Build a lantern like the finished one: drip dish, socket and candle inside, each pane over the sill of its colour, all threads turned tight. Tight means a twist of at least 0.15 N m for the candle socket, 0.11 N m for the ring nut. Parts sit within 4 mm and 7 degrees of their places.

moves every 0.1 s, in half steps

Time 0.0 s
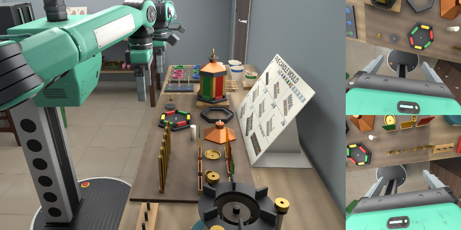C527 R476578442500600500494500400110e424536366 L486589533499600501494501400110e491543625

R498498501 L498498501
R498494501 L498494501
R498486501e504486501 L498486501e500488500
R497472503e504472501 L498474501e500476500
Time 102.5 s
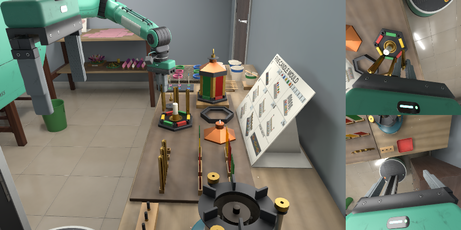C527 R456539347500600500491500400110e402497272 L486609520500600500419501559013e422528583

hold
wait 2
L497498497
L497498495
hold
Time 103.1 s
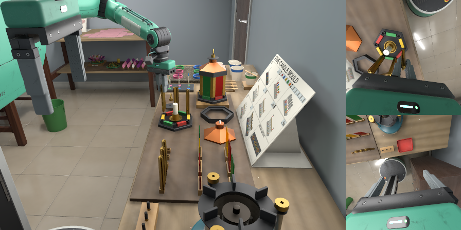C527 R456539347500600500491500400110e402497272 L486609520500600500419500559013e423528583

hold
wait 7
L498502501
L498506501
L498508501
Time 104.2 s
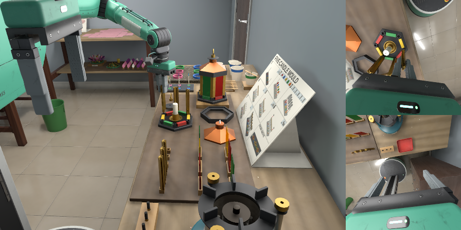C527 R456539347500600500491500400110e402497272 L486610520500600500419500559013e423528583

L498508500
L498508500
L498508500
L498508500
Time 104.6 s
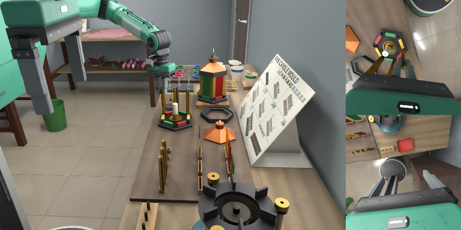C527 R456539347500600500491500400110e402497272 L486612520500600500419500559013e423529583

L498508500
L498508500
L498508500
L498504500
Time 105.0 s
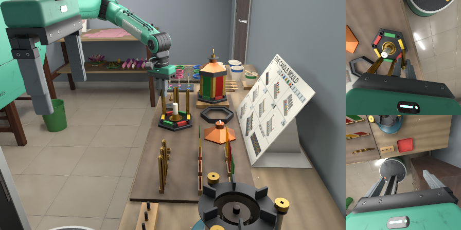C527 R456539347500600500491500400110e402497272 L486615520500600500419500559013e424530583

L498502500
L498498500
hold
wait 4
L498498500500500500513
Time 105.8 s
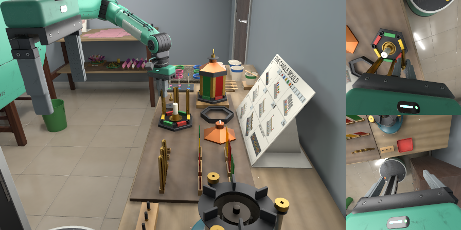C527 R456539347500600500491500400110e402497272 L486615520500600500419500559013e424530583

hold
hold
hold
L498494500
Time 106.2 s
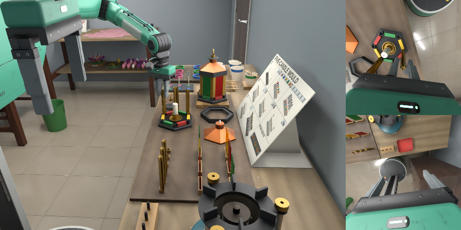C527 R456539347500600500491500400110e402497272 L486615520500600500419500559026e424530583

L498486500
L498470500
L498448500
L498440491500498500504
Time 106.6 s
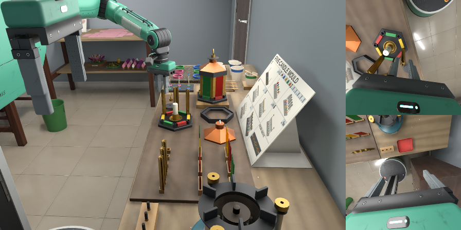C527 R456539347500600500491500400110e402497272 L486608520500600500419500559026e422528583

L497448479500496500500
L499468456500492500500
L500486426500488500500
L500498403500484502500
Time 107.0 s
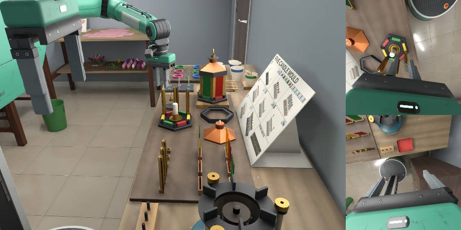C527 R456539347500600500491500400110e402497272 L486601510500600500416500554030e428528581

L499500388500482502500e588514452
L501498383500482500500
L501496381500482500500
L499498382500482500500
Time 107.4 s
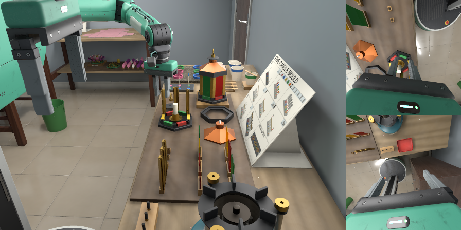C527 R456539347500600500491500400110e402497272 L487601485500600500409500542030e448532568

L499500382500480500500
L500498385498480500500e583514409
L500498385498480500500
L500498385498482500500
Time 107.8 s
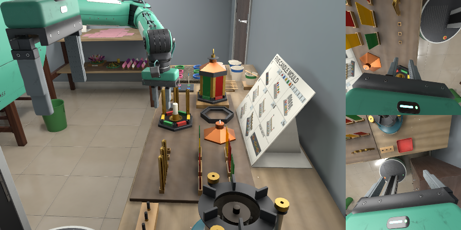C527 R456539347500600500491500400110e402497272 L487601460500600500404500528030e466536549

L499498382498482500500
L499502388500482500500
L499510397500482500500
L500518418498486500500
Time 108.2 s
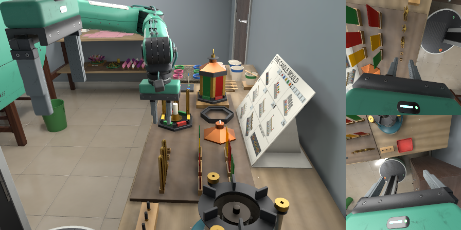C527 R456539347500600500491500400110e402497272 L488602435500600501401500514030e477541527

L499524446498492500500
L499524471498494500500
L498516491
L498506500
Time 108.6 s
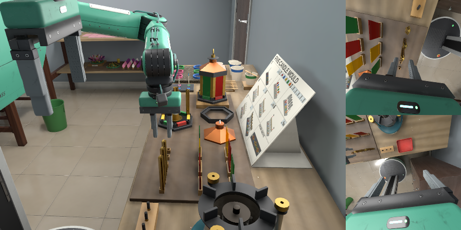C527 R456539347500600501491500400110e402497272 L488607427500600500400500509030e479545519

hold
hold
hold
hold
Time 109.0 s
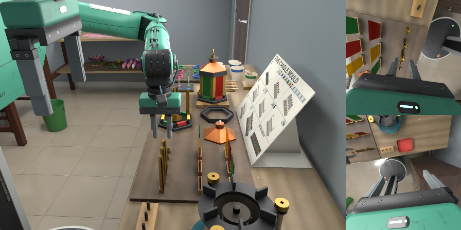C527 R456539347500600501491501400110e402497272 L488607426500600500400500509030e479545519

L499498504
L499498506
L499498506
hold
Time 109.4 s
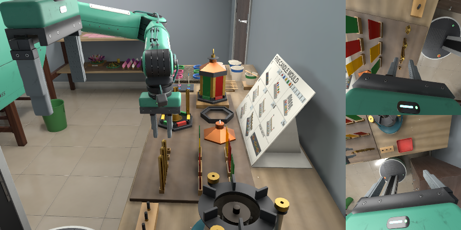C527 R456539347500600501491501400110e402497272 L488607427500600500400500509030e479545519

hold
hold
L500502502
L500508500e501498494
L500522500
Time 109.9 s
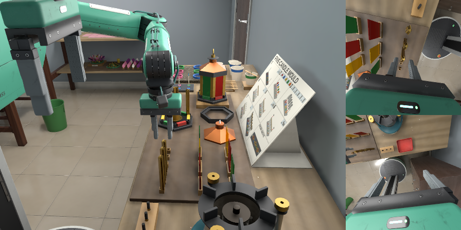C527 R456539347500600501491501400110e402497272 L488609427500600500400500509030e479545519

L500532500
L498540501
L498536501
L497526503
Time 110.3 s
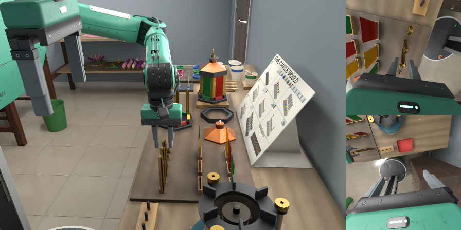C527 R456539347500600501491501400110e402497272 L488617427500600500400500509030e478548518

L500514502500500500470
hold
L498500501
hold
hold
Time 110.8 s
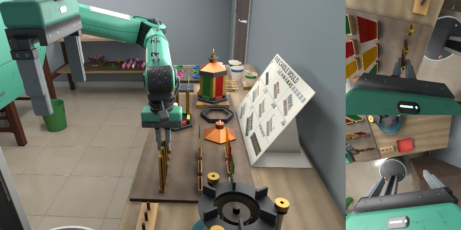C527 R456539347500600501491501400110e402497272 L488618427500600500400500509013e478549518

L498490501
L497478503
L498454508
L498434516500498500500
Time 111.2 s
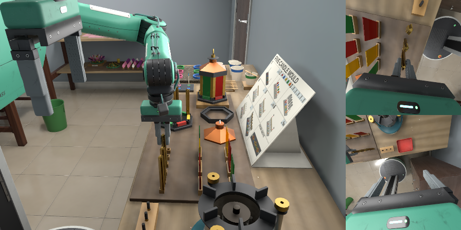C527 R456539347500600501491501400110e402497272 L488611427500600500400500509013e478547519

L497432538500492500500
L494448565500488500500e486464563
L495468594500484500500e470474585
L492488613500480500500e454486600
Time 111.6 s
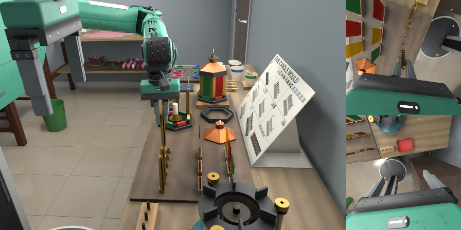C527 R456539347500600501491501400110e402497272 L488602443500600500400500499013e475540532

L491498624500476500500
L493500624500476500500
L493498624502476500500
L491498624502476500500
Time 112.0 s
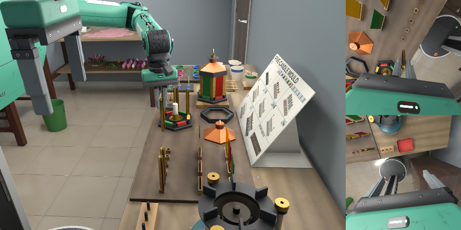C527 R456539347500600501491501400110e402497272 L486602470500600500402500481013e460538555

L492498622500478500500e414480586
L492500620500478500500e412476579
L494506614500478500500e418476564
L494514604500480500500
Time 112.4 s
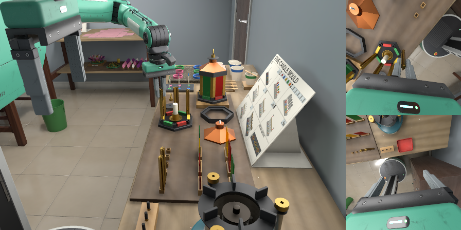C527 R456539347500600501491500400110e402497272 L485603495500600499406500465013e441533573

L497522578502486500500
L497528551502490500500
L498522524
L498512508
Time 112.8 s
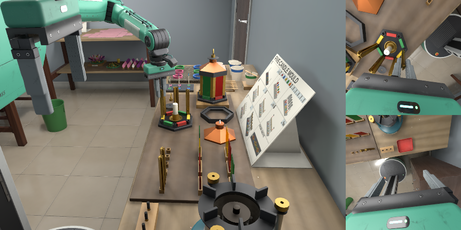C527 R456539347500600500491500400110e402497272 L485608505500600500409500459013e432533578

hold
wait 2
L498498500
hold
L497500495
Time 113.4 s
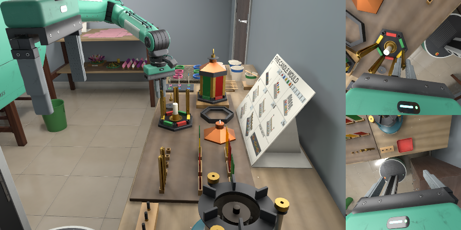C527 R456539347500600500491500400110e402497272 L485609505500600500409500459013e432533578

hold
hold
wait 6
L498498501
L499502504500498500500
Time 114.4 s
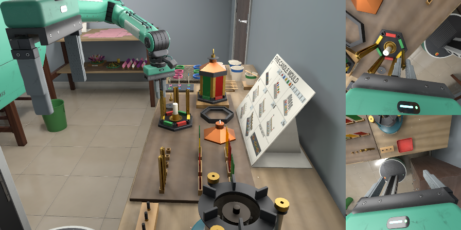C527 R456539347500600500491500400110e402497272 L485609504500600500409500459013e432533578

L499506504
L498508501
L498508500
L498508500
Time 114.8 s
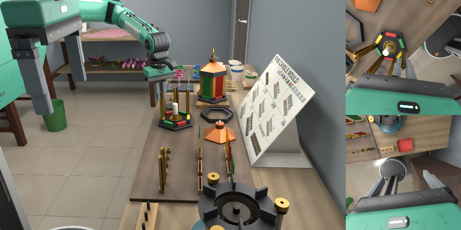C527 R456539347500600500491500400110e402497272 L485611505500600500409500458013e432534578

L498508500
L498508500
L498508500
L498508500
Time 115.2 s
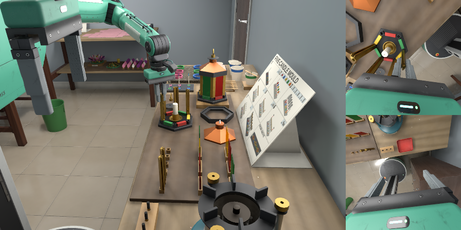C527 R456539347500600500491500400110e402497272 L485613505500600500409500458013e432534578

L498508500
L498504500
L498502500
hold
L498498500
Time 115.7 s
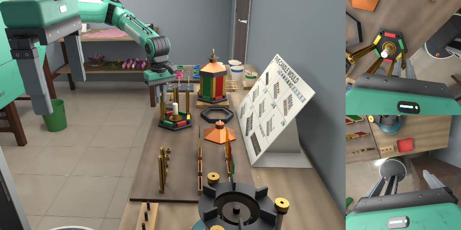C527 R456539347500600500491500400110e402497272 L485614505500600500409500458013e433535578

hold
hold
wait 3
L498498500500500500513
hold
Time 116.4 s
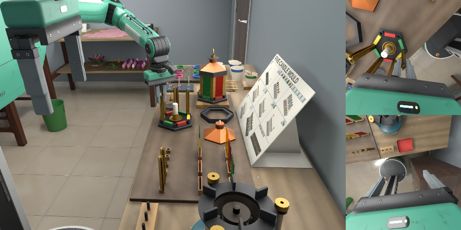C527 R456539347500600500491500400110e402497272 L485614505499600500409500458019e433535578

hold
hold
hold
L500494502
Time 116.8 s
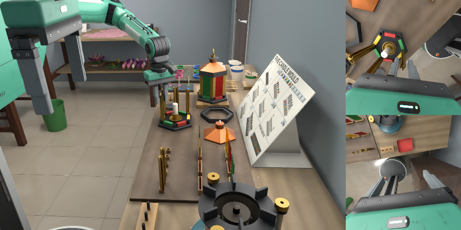C527 R456539347500600500491500400110e402497272 L485614505499600500409500458026e433535578

L498484501
L498464500
L497442497500500500504
L497442487500502500500
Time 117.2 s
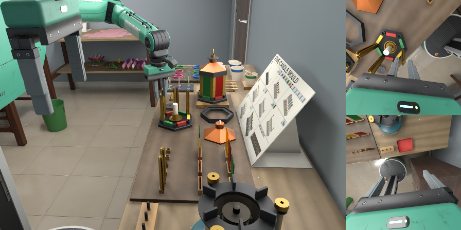C527 R456539347500600500491500400110e402497272 L485607505500600500409500458026e432533579

L498456468500504500500
L501476440500510500500
L502490410500516500500
L501496389500520500500e588520438
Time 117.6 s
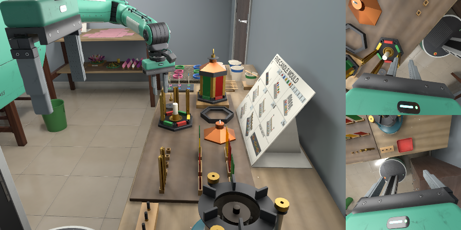C527 R456539347500600500491500400110e402497272 L485601492500600500406500465030e441534573

L502498379500520500500e596518423
L502498377500520500500e594518412
L501498374498522500500e588520405
L500498376499522498500e581516399
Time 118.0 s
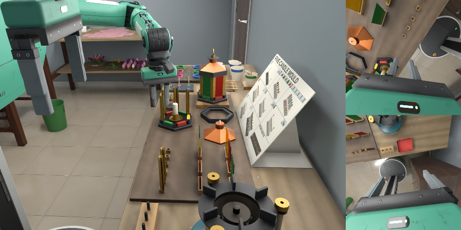C527 R456539347500600500491500400110e402497272 L486601466499600500402500480030e461538555

L500498376499522498500
L502498379500522500500
L502498377500520500500
L501502383498520500500
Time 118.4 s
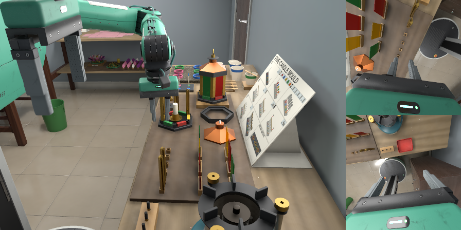C527 R456539347500600500491500400110e402497272 L487601438500600501400500497030e476541530

L501508391498520500500
L500516411498516500500
L499524438498510500500e514510436
L500524469500506500500
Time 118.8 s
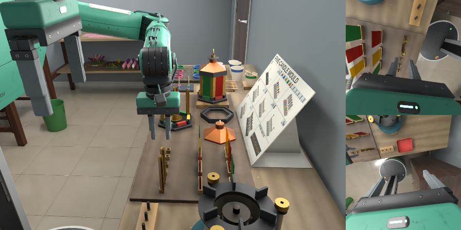C527 R456539347500600501491501400110e402497272 L487605418500600500400500508030e481544511

L498514491
L498506500
hold
hold
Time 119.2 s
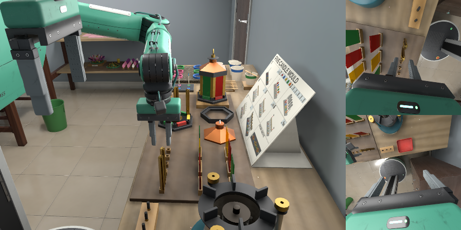C527 R456539347500600500491500400110e402497272 L487607417500600500400500510030e482545509

hold
hold
hold
L499498506
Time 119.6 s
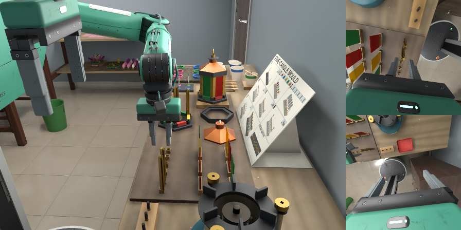C527 R456539347500600501491501400110e402497272 L487607417500600500400500510030e482545509

hold
hold
L497500503
L497502503
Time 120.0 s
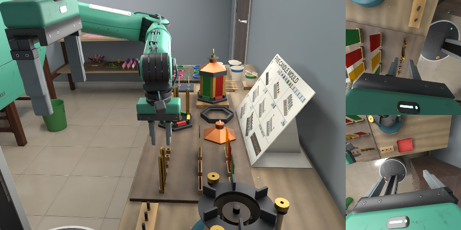C527 R456539347500600501491501400110e402497272 L487607417500600500400500510030e482545509

L500508502
L500522502
L500534502
L498540501
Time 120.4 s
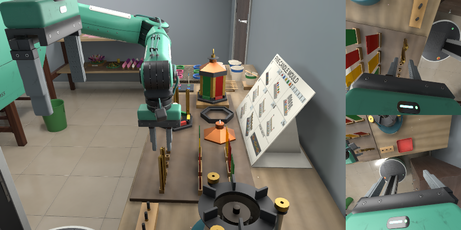C527 R456539347500600501491501400110e402497272 L487613417500600500400500510030e481547509

L498538501
L500526502
L500512502498500500470
hold
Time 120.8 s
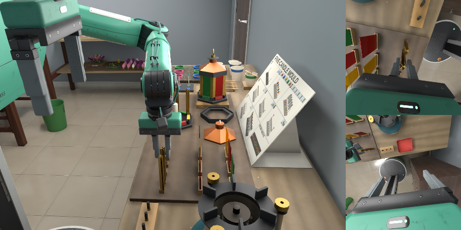C527 R456539347500600501491501400110e402497272 L487618417500600500400500510013e480550509

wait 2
L498498501
L498490501
L497480503
L499456506500498500500
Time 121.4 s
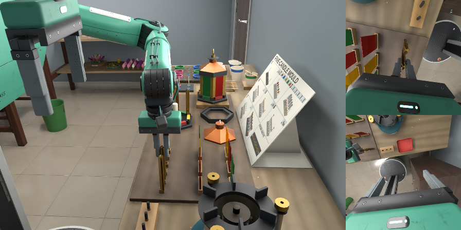C527 R456539347500600501491501400110e402497272 L487616417500600500400500510013e480550509

L499436512500492500500
L505434530500476500500
L510446550500458500500
L518466575500438500500e485482566
